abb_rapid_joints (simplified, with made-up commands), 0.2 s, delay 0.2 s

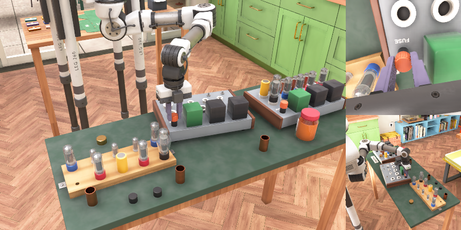R joints -63 95 91 120 86 86 133, 662 24 94, 0 0 -100, 17 99 0, 24. Torso joints 626. Base. Camera 1504 -473 729, -73 42 -54, 51 86 -1
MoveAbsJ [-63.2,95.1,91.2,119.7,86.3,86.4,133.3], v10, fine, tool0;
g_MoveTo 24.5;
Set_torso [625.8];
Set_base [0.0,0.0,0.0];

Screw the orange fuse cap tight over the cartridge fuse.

MoveAbsJ [-63.2,94.6,91.0,119.7,86.6,86.9,161.7], v10, fine, tool0;
g_MoveTo 0.0;
Set_base [-0.1,0.0,0.0];
